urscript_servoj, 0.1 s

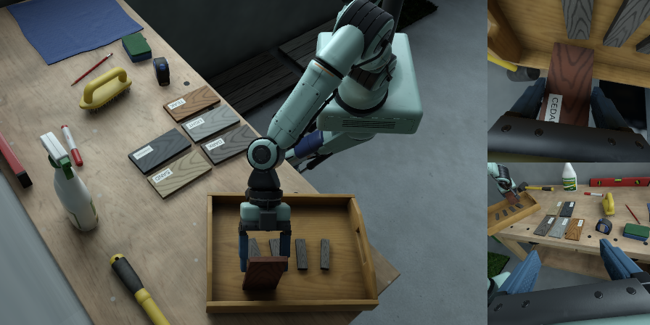R joints -26 -22 -12 137 48 34 82, 245 -39 261, 37 80 -48, 91 -41 3, 94. L joints 53 15 0 99 92 -36 -65, 167 719 97, -12 76 -64, -99 -15 0, 72. Torso joints 270. Camera 253 1070 911, -2 -59 -81, -99 -10 10
servoj([-0.4483, -0.3878, -0.2103, 2.3983, 0.8401, 0.6019, 1.4314]) # right
rq_move(0) # right
servoj([0.9173, 0.2643, -0.0029, 1.7216, 1.6065, -0.6231, -1.1398]) # left
rq_move(60) # left
set_torso([0.270])

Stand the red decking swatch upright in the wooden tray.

servoj([0.9230, 0.2660, -0.0024, 1.7194, 1.6218, -0.6120, -1.1528]) # left
rq_move(1) # left
